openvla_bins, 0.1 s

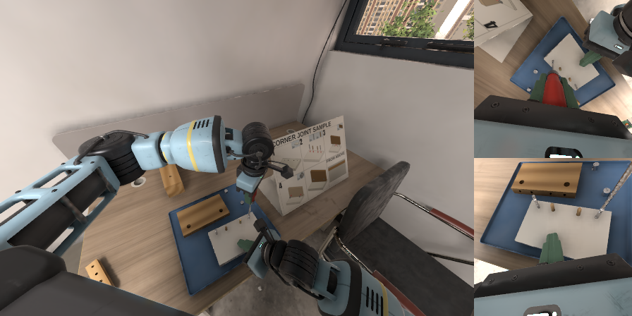R 17 277 509, -57 23 79, 60 -53 60, 0. L 44 119 498, 0 75 66, -49 57 -66, 27. Base. Camera 580, 0 -76 -65

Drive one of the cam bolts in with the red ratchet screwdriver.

128 128 128 128 128 128 0 128 128 128 129 139 138 0 128 128 128
